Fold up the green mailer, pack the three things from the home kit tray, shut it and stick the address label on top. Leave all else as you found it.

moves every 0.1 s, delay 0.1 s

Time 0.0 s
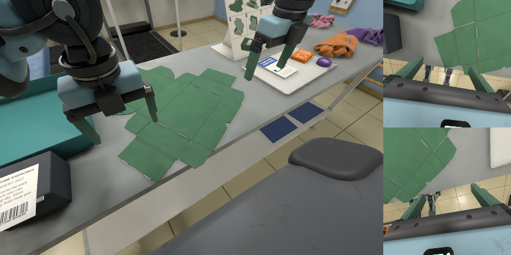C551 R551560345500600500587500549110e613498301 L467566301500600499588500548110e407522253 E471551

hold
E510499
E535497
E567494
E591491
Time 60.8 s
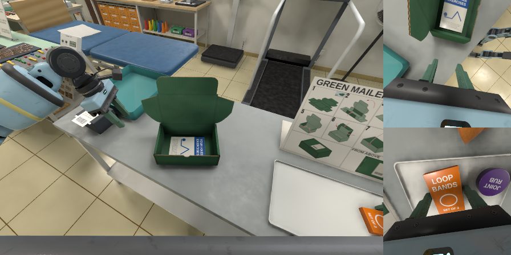C549 R648637272500600500476500403070e646532213 L444597342535594499498500400045e384566280 E500549

R500498500
R500488500
R498474501e497491487
R489457504500499500500e495486482
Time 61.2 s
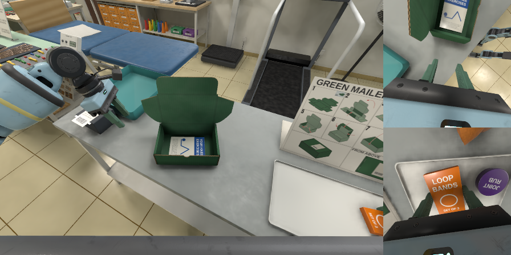C549 R648635272500600500476500403070e646531212 L444597342534594499498500400045e384566280 E500549

R478447508e495486484
R465453513500498500500e497492493
R455466518500497501500e501504506
R445481522499497501500
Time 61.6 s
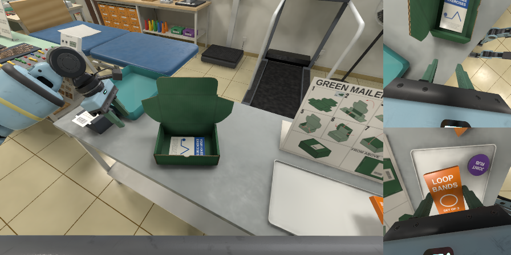C549 R639616276501600501478501403070e644526206 L444597342535594499498500400045e384566280 E500549

R440490526499497500500
R437496527500497500500
R437496529500497501500
R439497531500497501500
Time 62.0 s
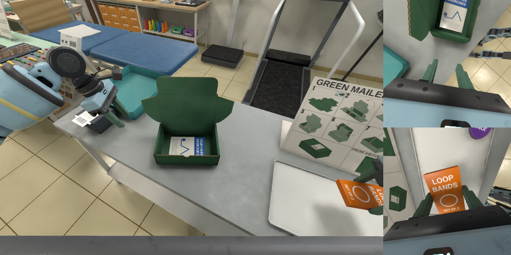C549 R610609287501600500483500402069e647541224 L444597342534594499498500400045e384566280 E500549

R440498533500497500500e490550564
R441499535500497500500
R441498536500497500500
R441499535500497500500
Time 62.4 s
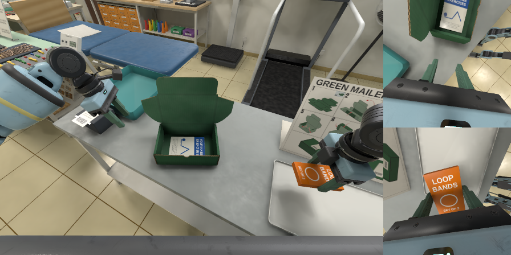C549 R585608302500600500487500401069e639561253 L444597342534594499498500400045e384567280 E500549

R440499535501497500500
R440499535501497500500
R440499533500497500500e451511552
R438499529500497501500
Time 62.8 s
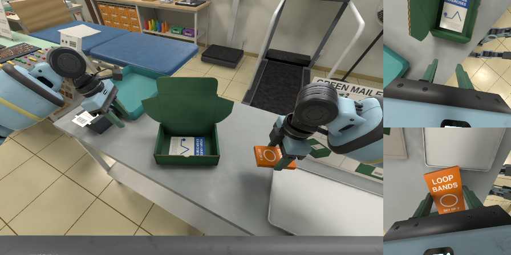C549 R559608317501600500491500400069e619571278 L444597342534594499498500400045e384567280 E500549

R436499525e447502540
R435500521501498501500e447493537
R434500518501498500500e446490532
R434501517500498500500e442494527
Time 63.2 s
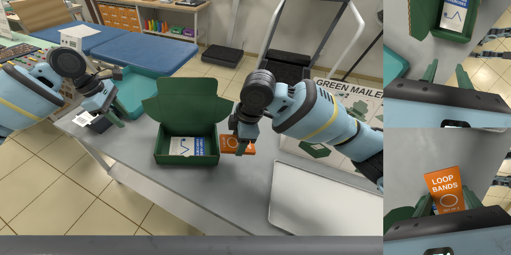C549 R531608327501600500494500400069e595569294 L444597342534594499498500400045e384567280 E500549

R433500517e438495521
R433501517501499501500e437494516
R434501517501498501500e436492510
R440510518e438494504
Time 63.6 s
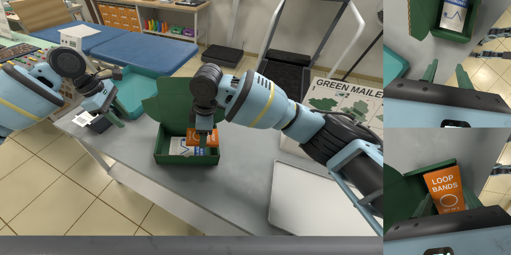C549 R502608334501600500496500400070e567566302 L444597342534594499498500400045e384567280 E500549

R449517518501499501500e444496498
R470515512e467499497
hold
hold
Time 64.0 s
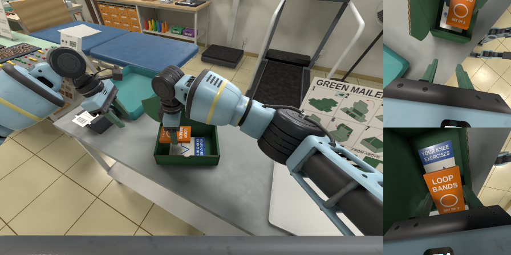C549 R485613339501600500498500400070e552565301 L444597342535594499498500400045e384567280 E500549

hold
hold
hold
R500522500
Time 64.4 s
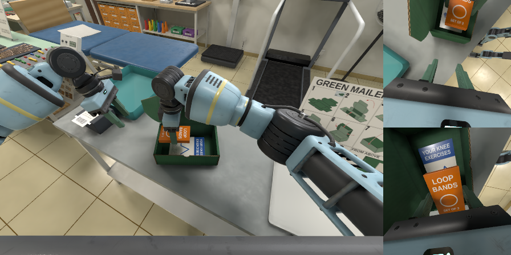C549 R485613339500600500498500400070e552565301 L444597342535594499498500400045e384566280 E500549

R500543500
R500548500
R500539501
R500529500
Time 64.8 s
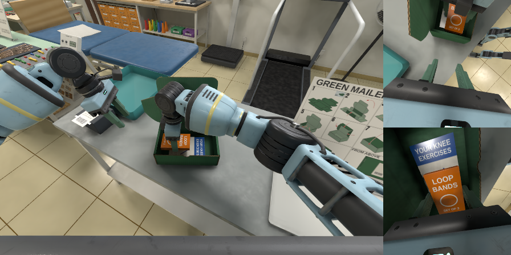C549 R485627339500600500498500400070e551572299 L444597342534594499498500400045e384567280 E500549

R500519500
R500510500
R501507500500500500515
hold
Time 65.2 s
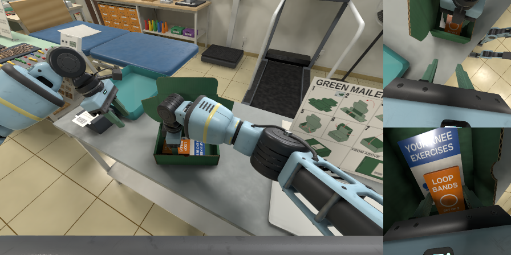C549 R485635340500600501498501400070e549575297 L444597342534594499498500400045e384567280 E500549

hold
hold
R500500499
R500488499e503492504
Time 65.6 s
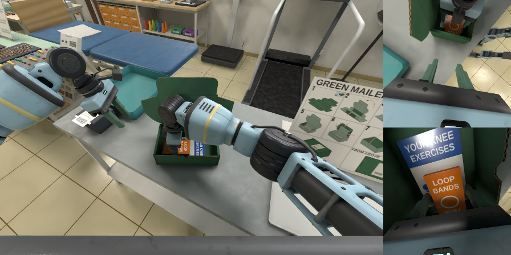C549 R485636340500600500498500400084e549576297 L444597342535594499498500400045e384567280 E500549

R500471499
R502452497
R507444493499500500497
R523454489499499500497e531485508
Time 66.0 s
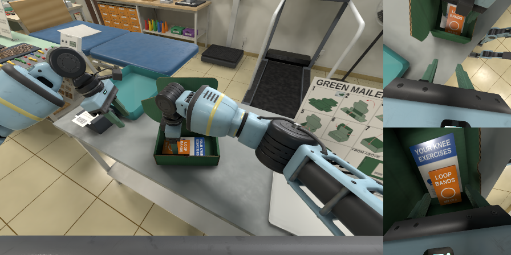C549 R486621338500600500498500400085e552571299 L444597342535594499498500400045e384567280 E500549

R542472487500498500500e548494504
R558486485500497500500e560502498
R565492484499496500500e565504492
R568497483499496500500e566505486
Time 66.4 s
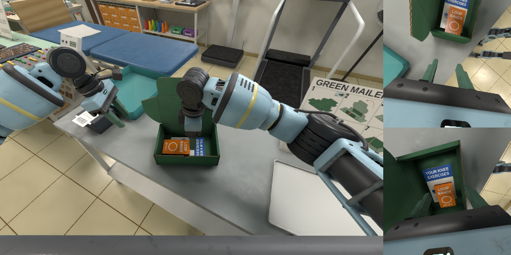C549 R508610332500600501502501400082e578568300 L444597342535594499498500400045e384567280 E500549

R568497483499496499496e564502481
R568496483499497499500e562499476
R568497482499497500500e560497471
R567497480499496500500e559495466
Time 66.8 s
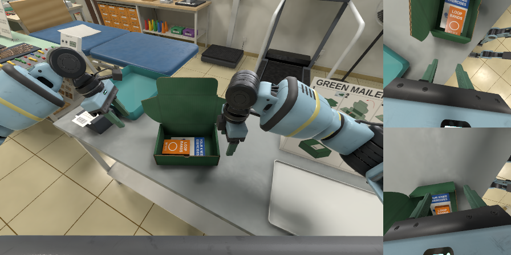C549 R534609326500600501506501400078e598569293 L444597342535594499498500400045e384567280 E500549

R565498477499495499500e556493461
R563500471499494499500e553491455
R561500467500493500500e551487448
R560502464500493500500
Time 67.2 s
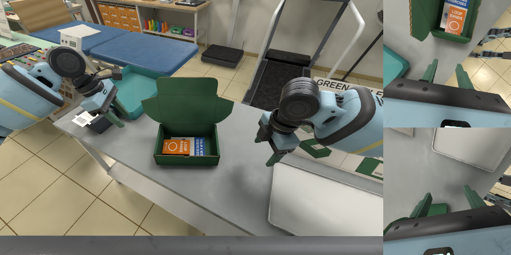C549 R561608315500600500515500401078e623565276 L444597342535594499498500400045e384566280 E500549

R560502464499494500500
R559501464499493500500
R559501465500493499500
R558501464500493499500
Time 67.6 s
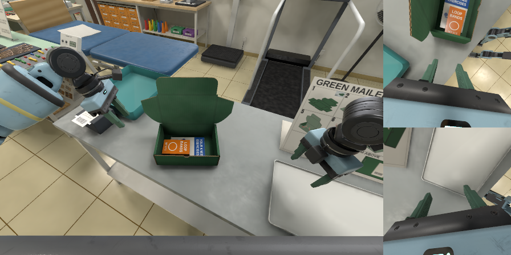C549 R587608300500600500525501403078e641557250 L444597342535594499498500400045e384567280 E500549

R557502461499493500500
R553502457499494500500
R549503453500494500500e495456434
R547504450500493500500
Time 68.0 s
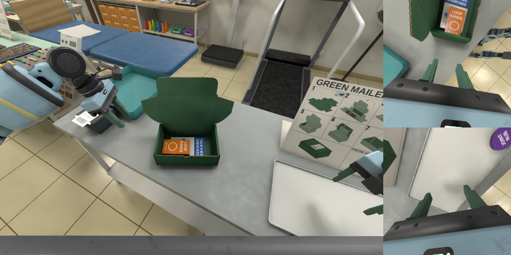C549 R613610280500600500536500407078e647534213 L444597342535594499498500400045e384567280 E500549

R545504448500493500500
R544505448499493499500
R543508450500493499500e477475457
R539523455500493500500e484488472
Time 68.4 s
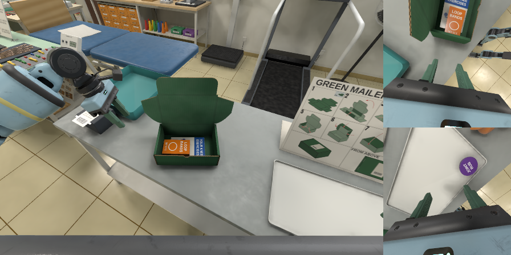C549 R633612258500600500545500411078e638519191 L444597342535594499498500400045e384567280 E500549

R532534463500494500500e493497487
R519525479
R506509493499499499500
hold
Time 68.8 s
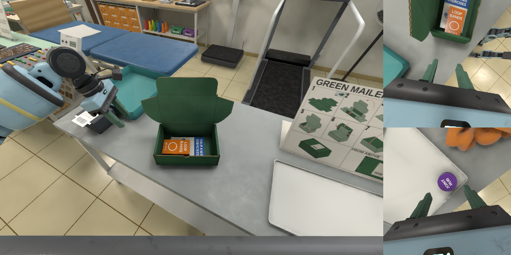C549 R641622248500600501550501413078e636518187 L443597342534594499498500400045e383567280 E500549

hold
hold
hold
R504516502
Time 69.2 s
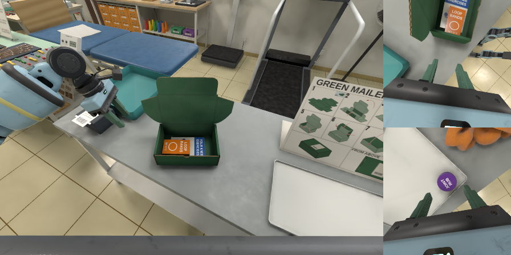C549 R641622248500600500550500413078e636518188 L444597342535594499498500400045e384567280 E500549

R506530503
R504533502
R502526500
R500517499
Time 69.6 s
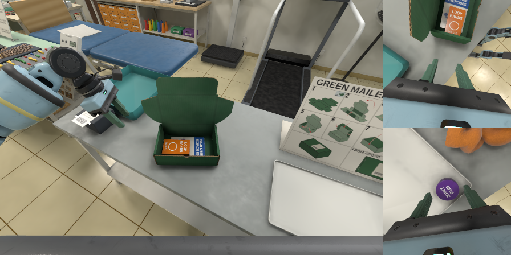C549 R643634248500600500550500413078e640524195 L444597342534594499498500400045e384567280 E500549

R500510500500500500470
hold
R500501500
hold
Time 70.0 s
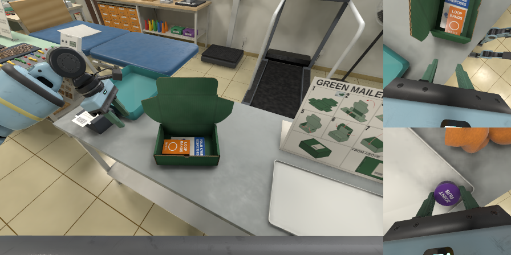C549 R643637248500600500550500413058e641525196 L444597342535594499498500400045e384566280 E500549

R499498500
R500488500e496497491
R499475502e492491483
R492457508e489486482
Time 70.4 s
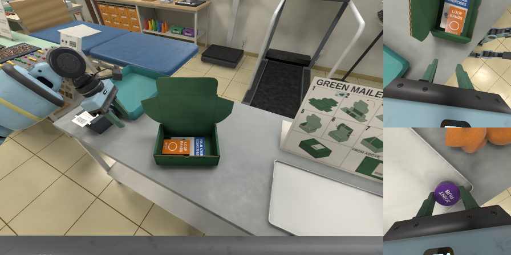C549 R643633248500600500550500413058e641524195 L444597342534594499498500400045e384566280 E500549

R483447517e490485486
R474453528e498494498
R467467536e508506514
R460482545e517518532
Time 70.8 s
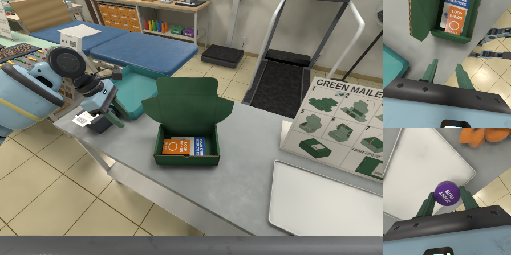C549 R635614257501600500550500413058e638520190 L444597342535594499498500400045e384567280 E500549

R456492550e522528544
R454496551
R453495551
R450496548501501500500
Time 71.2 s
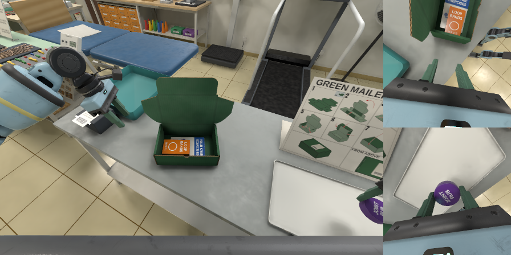C549 R613610281501600499550499413058e647535215 L444597342534594499498500400045e384567280 E500549

R447497545
R445498541
R442499538500500501500
R441499536e475535569
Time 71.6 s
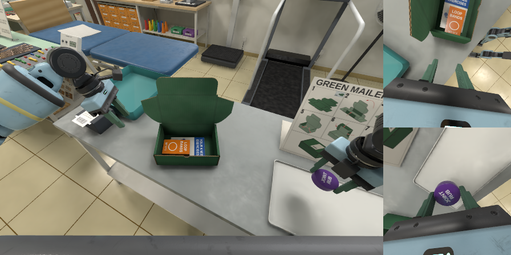C549 R592609297501600500549500413058e646550237 L444597342534594499498500400045e384567280 E500549

R440499536e467528568
R440498536500500500500e461523564
R440498535e455518559
R440499534
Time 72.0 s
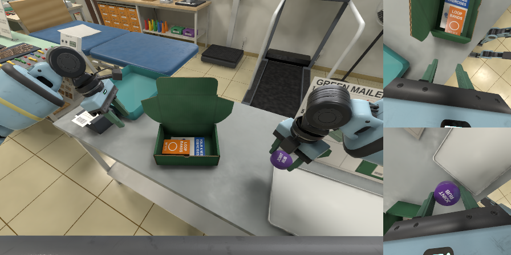C549 R567608312500600499549499413058e632563266 L444597342534594499498500400045e384566280 E500549

R439499533
R437499530e448498544
R436499528e447490539
R436499527501501501500e444493533
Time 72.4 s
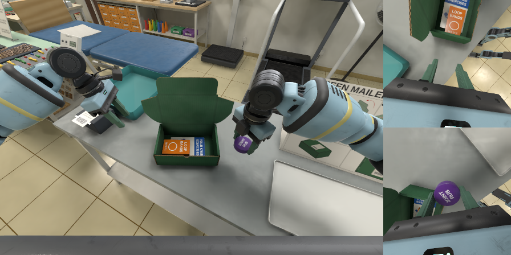C549 R536607327501600499549499413058e603565292 L444597342534594499498500400045e384567280 E500549

R437501525e441497527
R442510525e442501520
R450516524e448502513
R471514515
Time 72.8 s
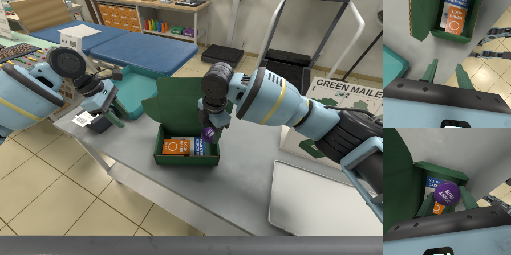C549 R512611338501600499548499412058e579565301 L444597342534594499498500400045e384567280 E500549

hold
R501501501
hold
R500504500
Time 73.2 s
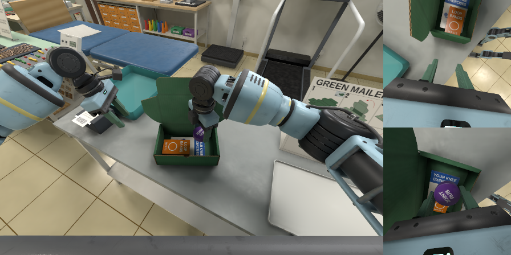C549 R509612339500600500548500412058e576565301 L444597342534594499498500400045e383567280 E500549

R500522500
R501541500
R501547500
R501540500
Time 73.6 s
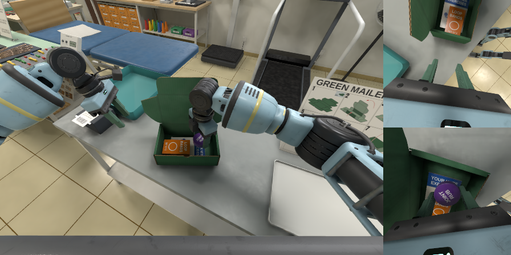C549 R509626339500600500548500412058e575572299 L444597342534594499498500400045e384567280 E500549

R500529500
R500518500 L501495501500500500503
R500509500 L508473504500500497500
R500506500500500500514 L516449508500500494500
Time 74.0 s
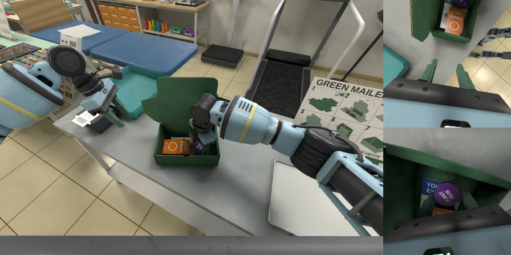C549 R509635339500600500548500412058e575576298 L444595342535594499498500400048e384566280 E500549

L520437511500500493500
R500502500e501497501 L522440513499500493500e520473522
R500485500 L531455522499500493500e531474526
R500470499 L541472531498500495503
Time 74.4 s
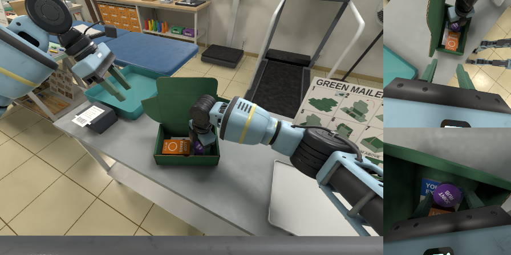C549 R509635339500600500548500412072e574576298 L453569348544590499498500400048e391557288 E500549

R500455498 L548485536497500496500
R501446495500499500496 L547490537498500497500
R505451496502490500500 L532495526499500498500
R510464497504477500494 L513499510
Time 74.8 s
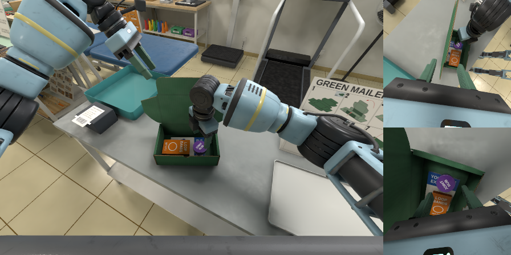C549 R509615338499600501550501414068e576569300 L472562362550587495498496400051e412547300 E500549

R514475499505467501500e523483500 L501501502
R516479500506462502495
R518482501507461502500
R518483501507460501495
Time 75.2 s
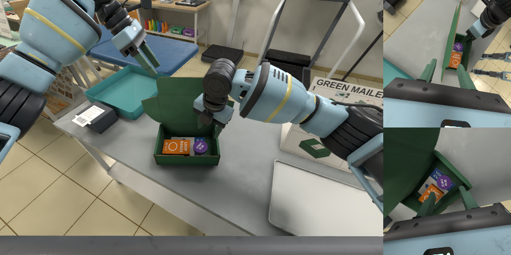C549 R517603337494599509589509455058e589560299 L473562363550587495498496400051e417546301 E500549

R518483500507460501500
R517483500507460502497
R518484502507460502500e526490490
R518484504507460501500e523490490
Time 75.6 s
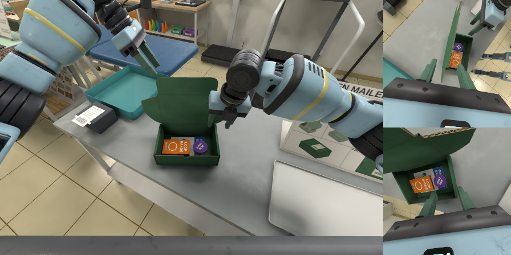C549 R524596338485598514598513514050e600557295 L473562363550587496498496400051e417546301 E500549

R518484507507460501500e520492490
R518486509507459502500e517494491
R519486510507459502500
R519486510507460501496
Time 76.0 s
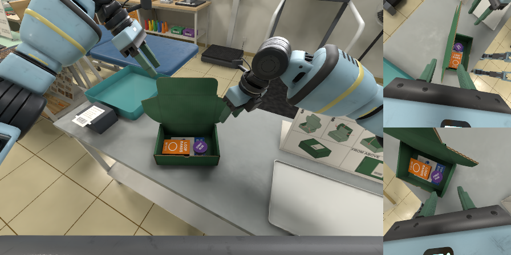C549 R531591341475596512577512563050e607555292 L473563364550587496498496400051e417546302 E500549

R519485510507460501500
R519486510507460501500
R516488514507462502500
R512491519506466502500
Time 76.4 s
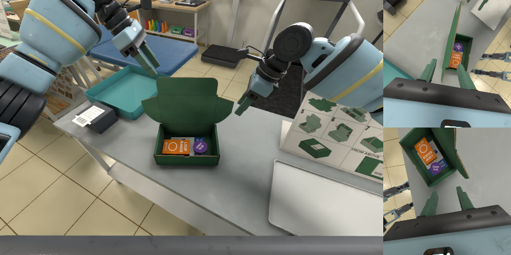C549 R539585346468595505528505596046e610553290 L473562364550587496498496400051e417546302 E500549

R500498528503478501500
R488505538499491500500
R484509538497499500500
R490506523
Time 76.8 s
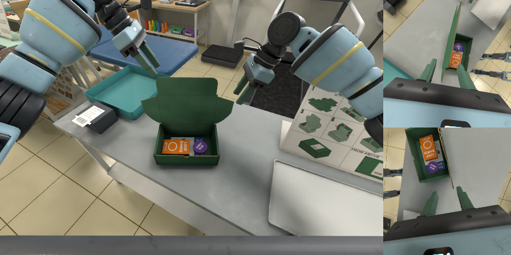C549 R538584359465594497501504600046e600552296 L473562364550587496498496400051e417546302 E500549

R497502507
hold
R500500500501500499500
hold
